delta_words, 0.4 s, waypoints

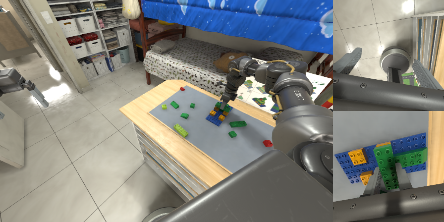R 379 584 613, 0 100 0, 67 0 74, 30. L -469 292 293, 0 100 0, 90 0 44, 110. Base. Head -26 46. Camera 652, 0 72 70, 100 0 0

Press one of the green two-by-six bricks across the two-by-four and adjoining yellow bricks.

R down 11 near 1 close 12 L right 0 B500500500
